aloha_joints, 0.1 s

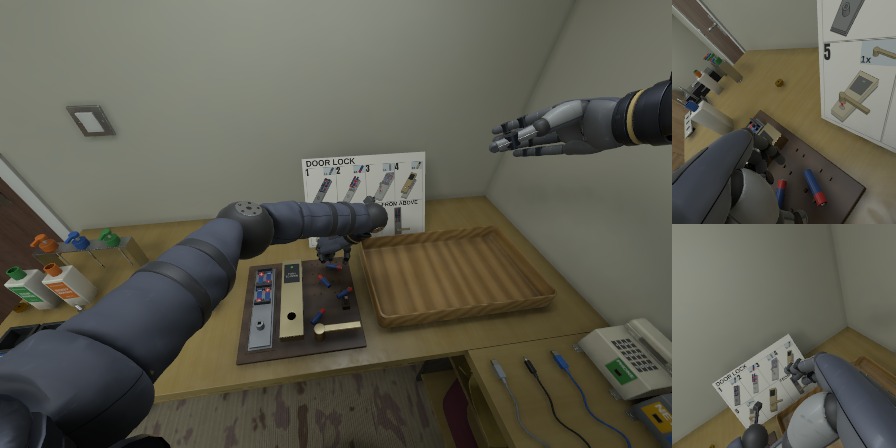R joints 72 43 -34 106 -109 78 -88, 582 -125 1298, 13 84 -52, 95 -26 -19, 96, tips 15 -12 123, 21 106 124, 4 106 125, -13 107 122, -28 104 102. L joints 78 7 -107 50 68 -96 140, 625 165 873, 1 0 -100, 3 -100 0, 39, tips 15 -10 124, 15 -84 125, 6 -44 75, -10 -40 66, -21 -39 60. Torso joints 754. Camera 131 22 1473, 72 19 -67, 26 -97 0
[1.366, 0.126, -1.869, 0.876, 1.184, -1.676, 2.440, 0.41, 0.015, -0.010, 0.124, 0.015, -0.084, 0.125, 0.006, -0.044, 0.075, -0.010, -0.040, 0.066, -0.021, -0.039, 0.060, 1.249, 0.745, -0.597, 1.857, -1.897, 1.370, -1.540, 1.00, 0.015, -0.012, 0.123, 0.021, 0.106, 0.124, 0.004, 0.106, 0.125, -0.013, 0.107, 0.122, -0.028, 0.104, 0.102, 0.754]

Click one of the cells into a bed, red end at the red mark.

[1.310, 0.049, -1.874, 0.693, 1.165, -1.624, 2.359, 0.41, 0.015, -0.010, 0.124, 0.015, -0.084, 0.125, 0.006, -0.044, 0.074, -0.010, -0.040, 0.066, -0.021, -0.039, 0.059, 1.249, 0.745, -0.597, 1.857, -1.897, 1.370, -1.539, 1.00, 0.015, -0.012, 0.123, 0.021, 0.106, 0.124, 0.004, 0.106, 0.125, -0.013, 0.107, 0.122, -0.028, 0.104, 0.102, 0.754]
